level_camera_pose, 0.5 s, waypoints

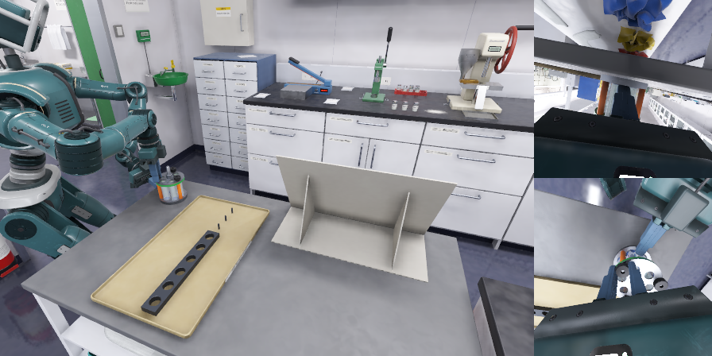R -394 494 901, 0 100 0, -6 0 100, 20. L -402 568 944, 78 39 -50, 54 -1 84, 0. Base. Camera 592, -1 49 87, 100 2 0
R401623475500600500494500600020 L399642486578539450554499584000 B500500500

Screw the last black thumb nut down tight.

R402623475500600500495500600031 L399645486576543450555499583000
